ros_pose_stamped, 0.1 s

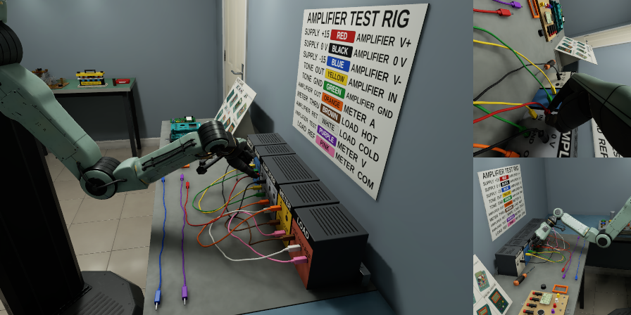R 576 437 103, 52 40 -76, -61 80 0, 0, tips 18 43 148, 22 68 150, 8 54 76, -14 52 67. Base. Camera 944 -334 576, -44 78 -44, 87 49 1
pose: {position: {x: 0.5759, y: 0.4367, z: 0.1035}, orientation: {x: -0.299, y: 0.888, z: 0.113, w: 0.330}}
gripper: {position: 0.0000}
thumb: {thumb_x: 0.0177, thumb_y: 0.0429, thumb_z: 0.1481}
index: {index_x: 0.0217, index_y: 0.0675, index_z: 0.1500}
middle: {middle_x: 0.0084, middle_y: 0.0540, middle_z: 0.0757}
ring: {ring_x: -0.0137, ring_y: 0.0521, ring_z: 0.0673}
base: {forward: 0.0000, left: 0.0000, turn_left: 0.000}

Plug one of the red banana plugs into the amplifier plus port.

pose: {position: {x: 0.5782, y: 0.4391, z: 0.1032}, orientation: {x: -0.298, y: 0.890, z: 0.112, w: 0.326}}
gripper: {position: 0.0002}
thumb: {thumb_x: 0.0207, thumb_y: 0.0616, thumb_z: 0.1414}
index: {index_x: 0.0247, index_y: 0.0497, index_z: 0.1431}
middle: {middle_x: 0.0084, middle_y: 0.0534, middle_z: 0.0753}
ring: {ring_x: -0.0137, ring_y: 0.0523, ring_z: 0.0672}
